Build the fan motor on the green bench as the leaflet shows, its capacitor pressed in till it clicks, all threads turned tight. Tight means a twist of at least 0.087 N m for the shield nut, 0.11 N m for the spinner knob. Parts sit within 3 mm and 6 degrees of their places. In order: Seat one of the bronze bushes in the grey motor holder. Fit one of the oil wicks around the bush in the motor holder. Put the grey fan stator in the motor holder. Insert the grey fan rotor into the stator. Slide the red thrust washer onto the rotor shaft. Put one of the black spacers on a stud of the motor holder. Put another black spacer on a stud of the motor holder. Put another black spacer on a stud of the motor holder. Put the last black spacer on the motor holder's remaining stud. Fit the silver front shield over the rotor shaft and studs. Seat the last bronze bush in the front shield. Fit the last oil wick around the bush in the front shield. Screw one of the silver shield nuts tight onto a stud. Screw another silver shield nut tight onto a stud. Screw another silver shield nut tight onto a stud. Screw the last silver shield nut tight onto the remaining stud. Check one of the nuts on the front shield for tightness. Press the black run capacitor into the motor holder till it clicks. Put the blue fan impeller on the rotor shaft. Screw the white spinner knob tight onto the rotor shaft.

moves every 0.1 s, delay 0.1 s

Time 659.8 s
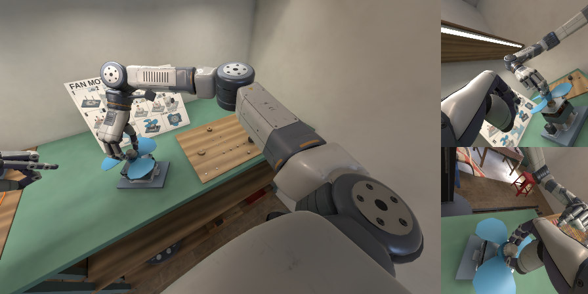C547 R425591331500600500469500405031t516524624i524569625m506569625r490540560l478539554e509543345 L388579307556557559461582458000t521456581i517452625m506456575r490460566l478461560e375591197

Rt500494500m500506500r500500502
Rr500500502l500500502
Rr500500502
Rr500500502
Rr500500502l501500502
Rr500500502
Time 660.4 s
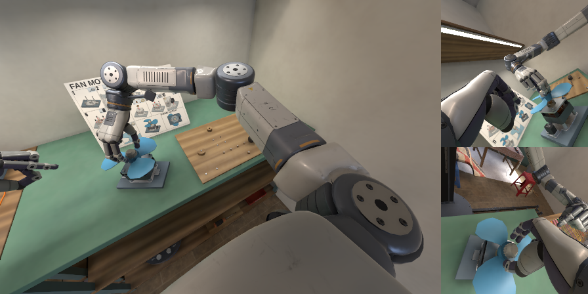C547 R425591331500600500469500405046t515516624i524577625m506577625r490540564l478539557e509543345 L388579307556557559461582458000t521456581i517452625m506456575r490460566l478461560e375591197

R500499500r500500502
R500497500l500500502
R500491500
R500485500l500500501e500488498
R500476500
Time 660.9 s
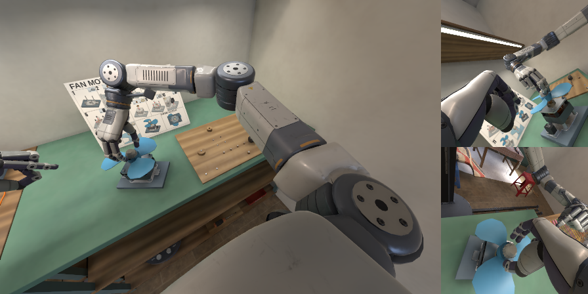C547 R425589331500600500469500405046t515516624i524577625m506577625r490540566l479539560e509543344 L388579307556557559461582458000t521456581i517452625m506456575r490460566l478461560e375591197

R500468500
R500461500
R500458500
R500460500e495481494
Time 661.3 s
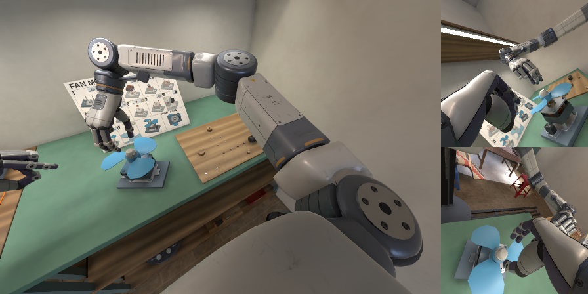C547 R425576331500600500469500405046t515516624i524577625m506577625r490540566l479539560e509536343 L388579307556557559461582458000t521456581i517452625m506456575r490460566l478461560e375591197

R500465500e495482494
R500474500e497485494
R500481500
R500486500
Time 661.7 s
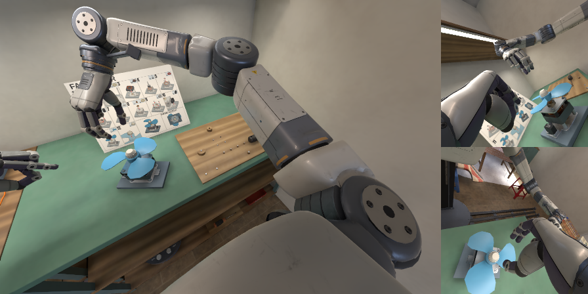C547 R425564331500600500469500405046t515516624i524577625m506577625r490540566l479539560e507530341 L388579307556557559461582458000t521456581i517452625m506456575r490460566l478461560e375591197

R500491500
R500495500
hold
hold
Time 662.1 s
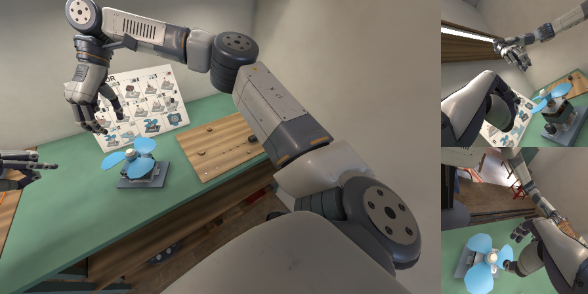C547 R425561331500600500469500405046t515516624i524577625m506577625r490540566l479539560e507528340 L388579307556557559461582458000t521456581i517452625m506456575r490460566l478461560e375591197

hold
hold
hold
hold
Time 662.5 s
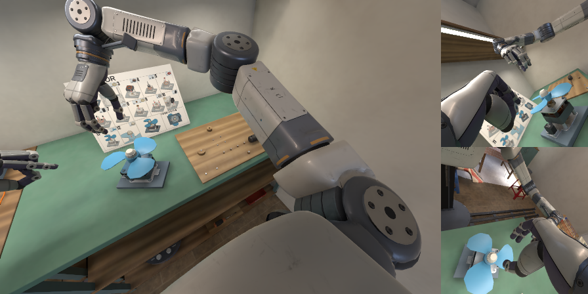C547 R425561331500600500469500405046t515516624i524577625m506577625r490540566l479539560e506528340 L388579307556557559461582458000t521456581i517452625m506456575r490460566l478461560e375591197

hold
hold
hold
hold
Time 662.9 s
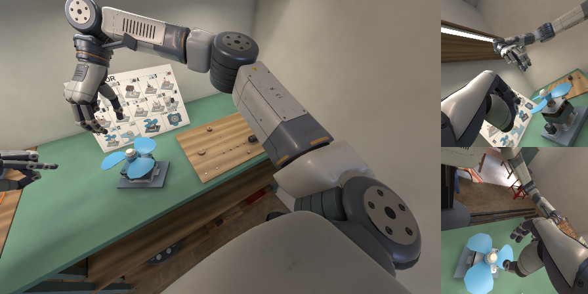C547 R425561331500600500469500405046t515516624i524577625m506577625r490540566l479539560e506528340 L388579307556557559461582458000t521456581i517452625m506456575r490460566l478461560e375591197

done
